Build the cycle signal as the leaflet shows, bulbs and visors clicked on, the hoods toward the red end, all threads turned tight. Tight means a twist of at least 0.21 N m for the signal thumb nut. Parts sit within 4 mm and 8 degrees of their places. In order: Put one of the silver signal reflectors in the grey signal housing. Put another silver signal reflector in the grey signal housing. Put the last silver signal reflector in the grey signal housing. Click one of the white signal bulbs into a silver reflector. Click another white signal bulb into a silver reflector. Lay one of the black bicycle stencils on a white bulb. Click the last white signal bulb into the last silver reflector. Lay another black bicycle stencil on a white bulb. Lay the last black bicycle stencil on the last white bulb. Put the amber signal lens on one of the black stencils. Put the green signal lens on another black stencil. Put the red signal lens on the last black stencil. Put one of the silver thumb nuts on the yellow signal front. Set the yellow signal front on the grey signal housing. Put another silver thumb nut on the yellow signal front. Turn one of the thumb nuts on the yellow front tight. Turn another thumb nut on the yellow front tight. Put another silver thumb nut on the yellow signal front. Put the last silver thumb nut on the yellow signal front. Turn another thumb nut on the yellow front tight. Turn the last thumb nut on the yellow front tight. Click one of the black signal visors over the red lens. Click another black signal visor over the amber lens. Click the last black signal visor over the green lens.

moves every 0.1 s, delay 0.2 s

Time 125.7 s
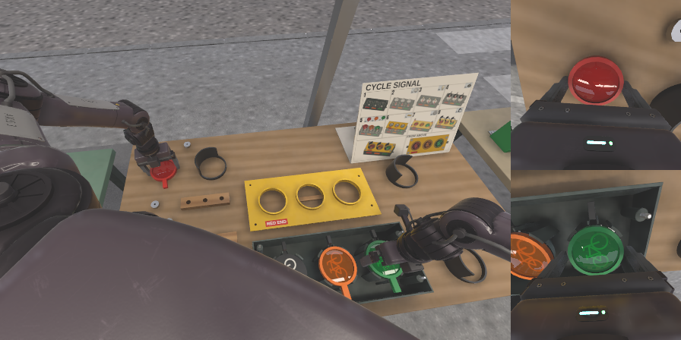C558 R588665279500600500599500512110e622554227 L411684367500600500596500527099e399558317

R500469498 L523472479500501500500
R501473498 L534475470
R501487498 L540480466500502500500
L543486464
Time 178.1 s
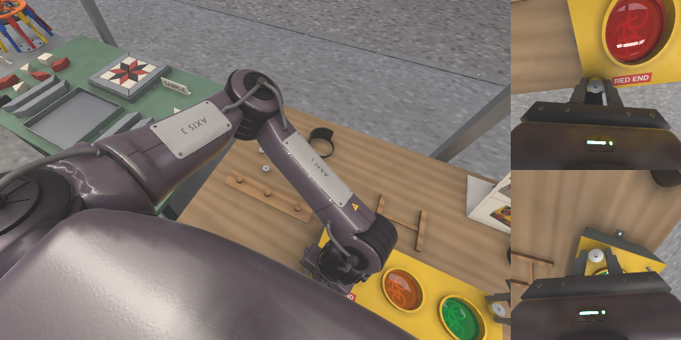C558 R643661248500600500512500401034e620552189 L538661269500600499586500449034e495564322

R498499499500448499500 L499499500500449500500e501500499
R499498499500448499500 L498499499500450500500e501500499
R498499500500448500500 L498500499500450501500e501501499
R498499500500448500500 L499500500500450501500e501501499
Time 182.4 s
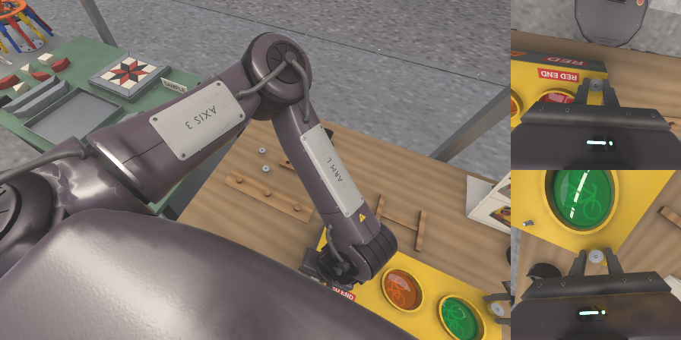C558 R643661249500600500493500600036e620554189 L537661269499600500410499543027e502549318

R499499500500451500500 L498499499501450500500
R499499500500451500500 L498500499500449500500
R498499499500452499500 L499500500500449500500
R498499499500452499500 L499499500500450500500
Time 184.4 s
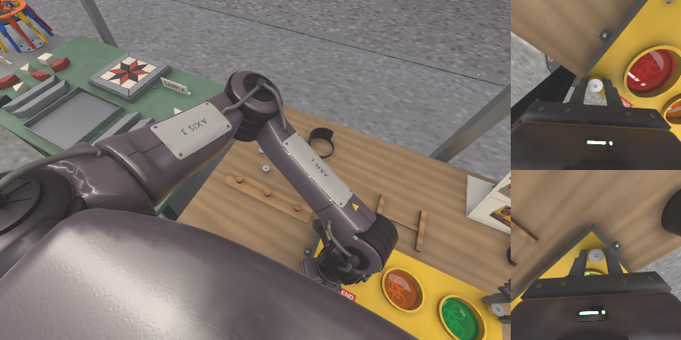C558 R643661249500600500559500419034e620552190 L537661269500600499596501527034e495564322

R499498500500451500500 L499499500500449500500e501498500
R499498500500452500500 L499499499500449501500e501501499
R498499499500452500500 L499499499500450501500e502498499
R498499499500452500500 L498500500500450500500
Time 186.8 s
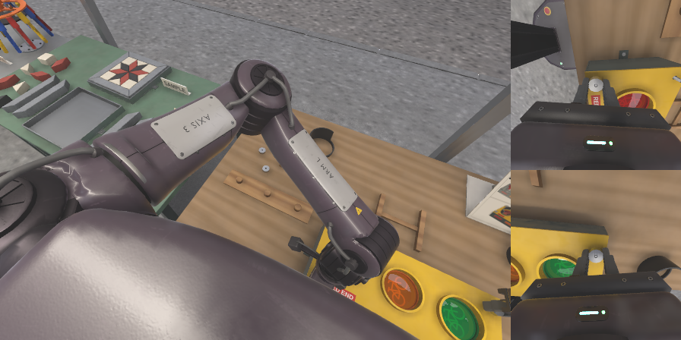C558 R643661249501600501587500450025e620552190 L537661269499600500576501565025e498557321

R497498499500551501500 L500499500500554499500e503494498
R497498499500551501500 L500499500500554499500e499502501
R497498499500552501500 L500499501499553499500e499503500
R497498499500552501500 L500499501499553499500e498503501
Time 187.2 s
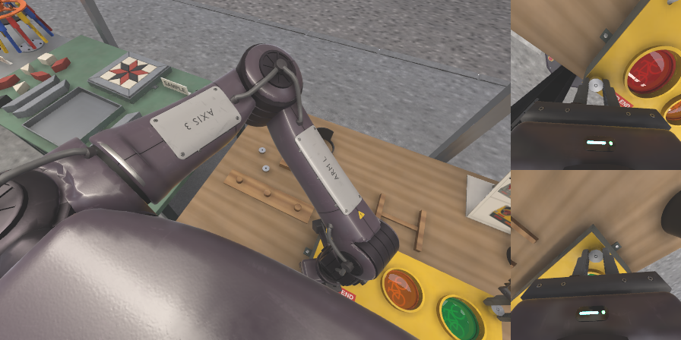C558 R643661249501600500525500403025e620552189 L537661269499600500599501488025e500553319

R497498499500552501500 L501499500499554499500
R497498500501551501500 L501499500499554498500e501499499
R497498500501551501500 L501499500499553498500e496507503
R497498500500552500500 L501499500499553498500
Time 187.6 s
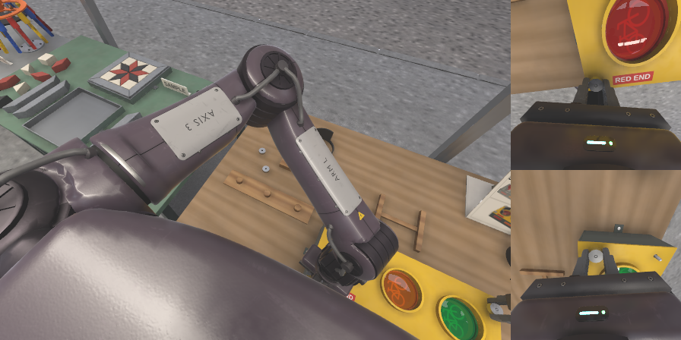C558 R643661248500600500448500415025e620553189 L537661269498600500558501419025e501552319

R497498500500552500500 L501499500499554498500e500498500
R497498500500551500500 L501499500499554498500e497505502
R498498500501551500500 L501499499499553499500e497503503
R498498500501552500500 L501499499499553499500e498502502
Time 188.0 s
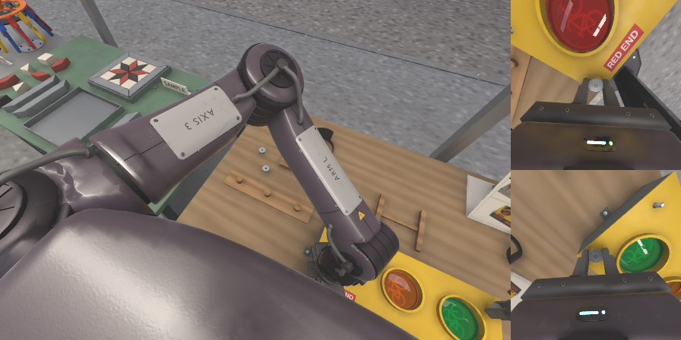C558 R643661248500600500403500478025e620553189 L537661269499600500480500402025e500553320

R498498500500552501500 L501499499498553499500
R498498500500551501500 L501499499498554499500e500497500
R498498500501551500500 L501499499499554499500e497506502
R498498500501552500500 L501499499499553499500e498502502
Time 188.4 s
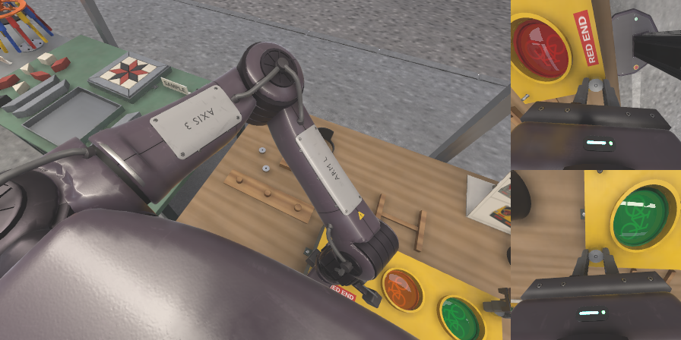C558 R643661248500600500416500554025e620554189 L537661269499600500414499449025e501552319

R499498500501552500500e501499502 L501499498499553499500
R499498500501549500510 L500499498499551499510
R499498500501537500509 L500499498499539499509
R499498500501521500500 L500499499499520500500
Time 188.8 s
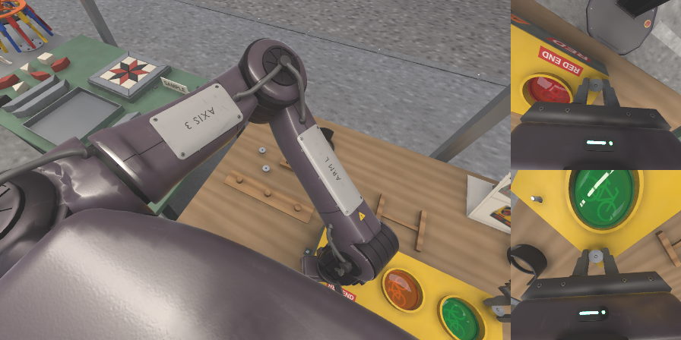C558 R643661248500600500478500598025e620554189 L537661269499600500404499527025e502549318

R499498500501493500500 L500499499499489500500
R499498500501468500500 L499499500500463499500
R498499500500458500500 L498499500501452500500
R498499499500457500500 L498499500500449500500
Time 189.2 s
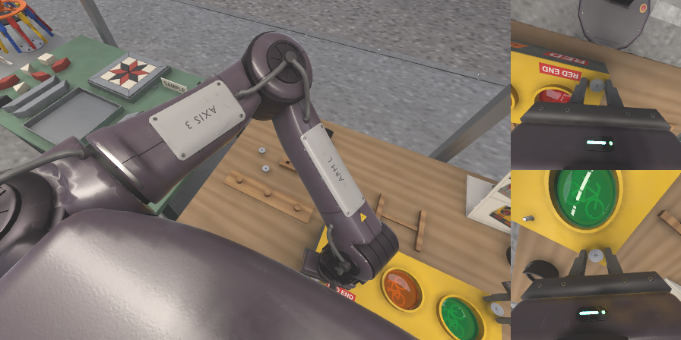C558 R643661249500600501473499596034e619554189 L537661269500600499401500517034e501550319

R499499499500457500500 L499500500500449500500
R499499499500457499500 L499500499500450500500
R498499499500457499500 L499500499500450500500
R498499499500457500500e502497504 L498499500501449501500
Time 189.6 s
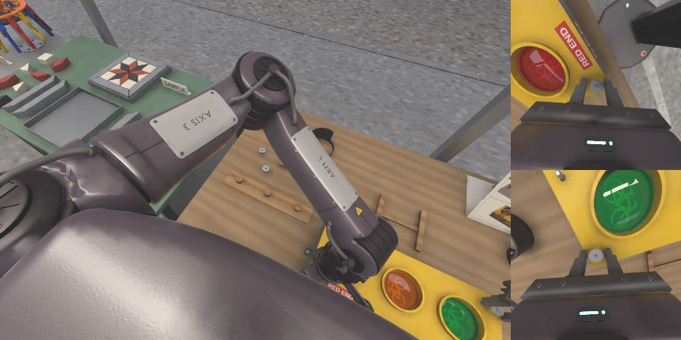C558 R643661248500600500419500559034e620554188 L538661269500600499418499443034e498558321

R499499500500457500500 L498499499501449501500
R500498501500457499500 L499500499500450500500e497509500
R498499499500457500500 L499500500500450500500e498503501
R498499500500457500500 L498499500500450500500e501497500
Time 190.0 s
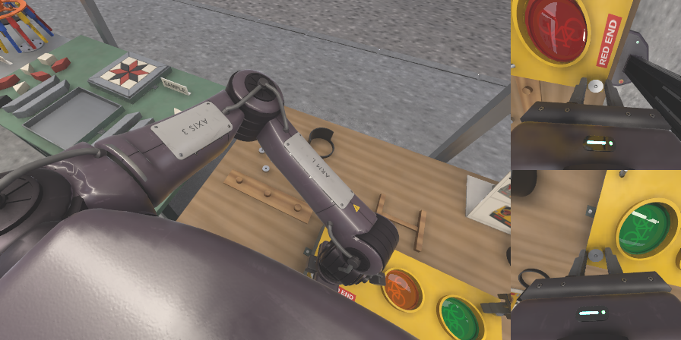C558 R643661248500600500400500496034e620553189 L537661269499600499482499402034e495564322

R499499499500457499500 L498499499501450500500
R499498500500456499500 L499499499501449500500e502501498
R498498500500457500500 L499500499500449500500e501500499
R498499500500457500500 L499499500500450500500e502497499
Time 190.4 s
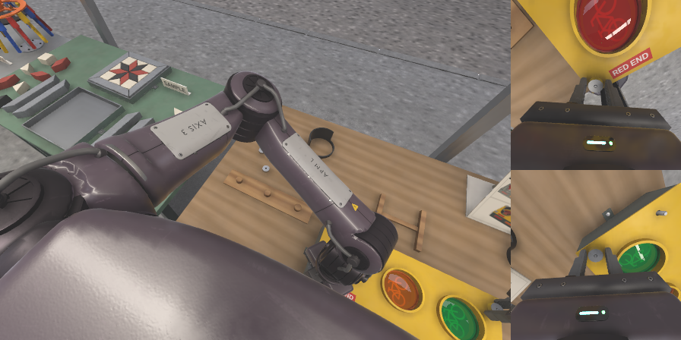C558 R643661248500600500424500435034e620552189 L537661269500600499557500418034e495564322

R499500499500457500500 L498500500500450501500e501501499
R499499499500457500500 L499499500500450501500e502499499
R499498500500457500500 L499499500500449500500e500501500
R498498500500457499500 L499499499500449500500e502497499
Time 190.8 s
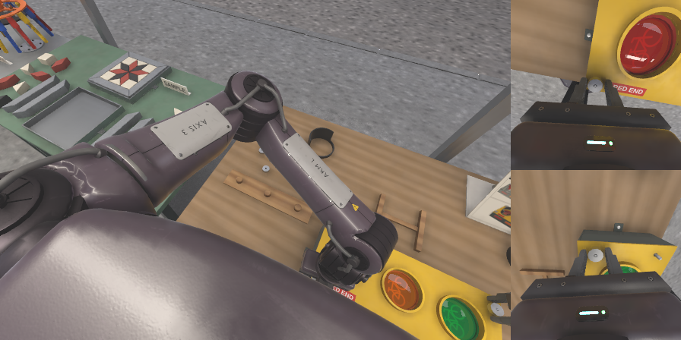C558 R643661248500600500481500402034e620552189 L537661269499600499598500481034e495564322

R498499499500457499500 L498500499500450500500
R499499499500457500500 L498500500501450501500e501501499
R499499499500457500500 L498500500500449501500e501501499
R499499500500456500500 L500499500500449500500e502497499
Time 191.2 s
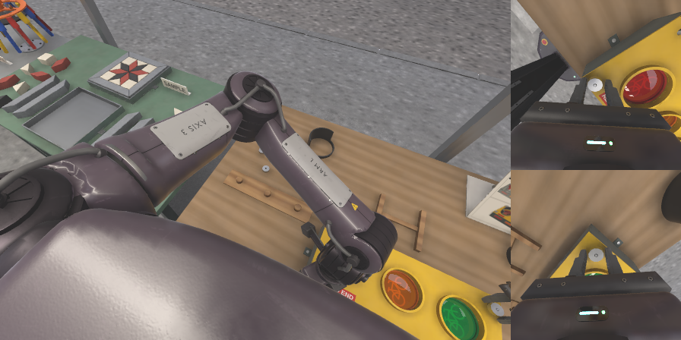C558 R643661248500600500545500411034e620552190 L537661269499600499583501556034e495564322

R499499499500457500500 L499499499500450500500e501500499
R498499500500457500500 L498499499500450500500e502498499
R498499499500457500500 L498500500500449501500
R499498499500459500486 L499499500500452501486e497508500
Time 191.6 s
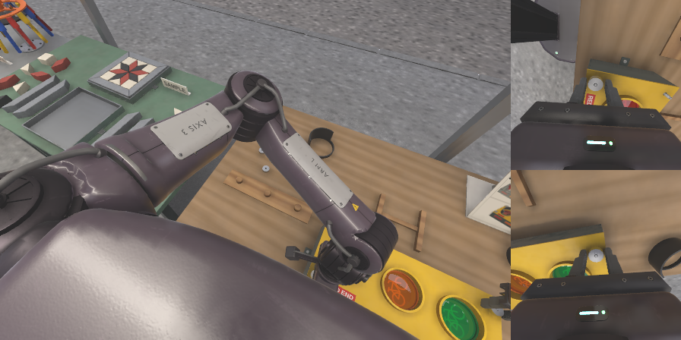C558 R643661249500600500591500458034e620551190 L537661269500600499520501598034e495564322

R499499499500470500500 L498500499500466500500
R499499500501483500500 L499500500501482500500
R498499499500493500500 L499499500500493500500
L499499499
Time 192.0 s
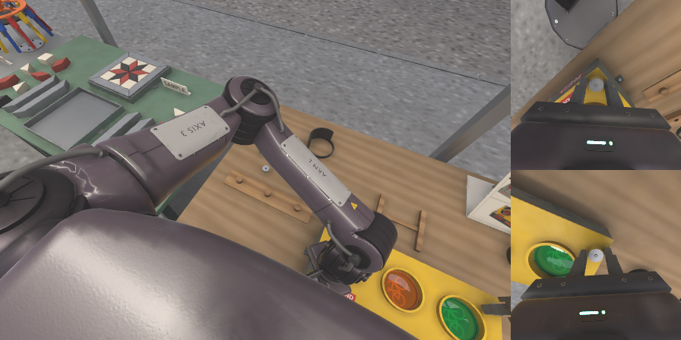C558 R643661248500600500600500503034e620551190 L537661269499600499468501595034e494567322

hold
R498499500
R498499500500500500493
R498499500500500500504
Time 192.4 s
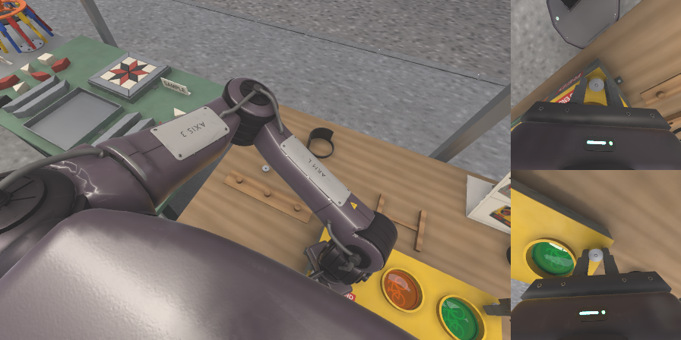C558 R643661248500600500600500505025e620551190 L537661269499600499466501594026e493567322

hold
L499499499500500500493
L499499499500500500504
hold
R498499500500512500500 L499499499500512500500
R498499500500533500500 L499499499500534499500
R498499500500547500500 L499499499500549499500
R498499500500552500500 L499499499500554499500e509481498
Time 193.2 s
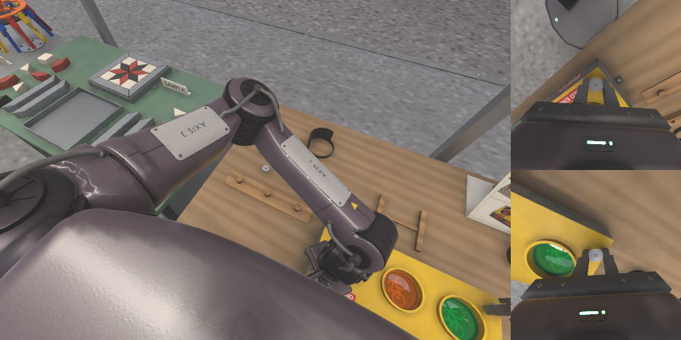C558 R643661248500600500600500490025e620552190 L537661269499600499481501598025e494565322

R498499500500552500500e501499503 L499499500500554499500
R498499500500552500500 L499499500500554499500
R498499500500552500500 L499499500499554499500
R498499500500551500500 L499499500499554499500
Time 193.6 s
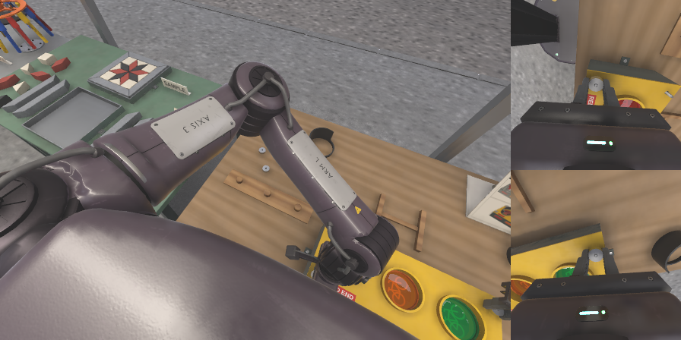C558 R643661248500600500563500423025e620552190 L537661269499600499559501581025e498557321

R498499500500551500500 L499499501500554499500e505492496
R499499500500552500500 L500499501500553499500e502498498
R499499500500552500500 L500499501500553499500e501499499
R499499499500552500500 L500499501500554499500e500501500
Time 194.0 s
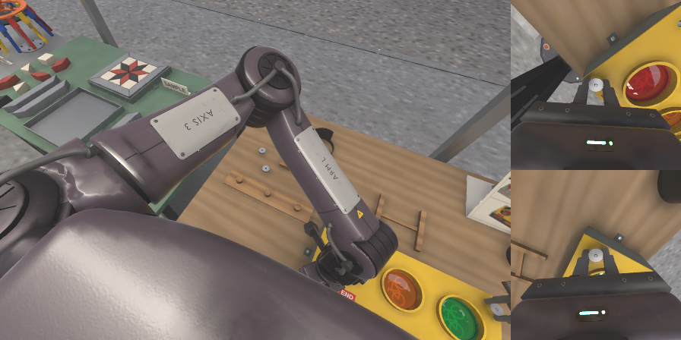C558 R643662249500600500489500401025e620553190 L537662269499600499599501511025e500554320

R498499499500552500500 L500499501499554499500e500499500
R498499499500551500500 L501499501499554499500e499500501
R498498499500551500500 L501499501499554498500e498500502
R498498499500552500500 L501499501499553498500e500498500
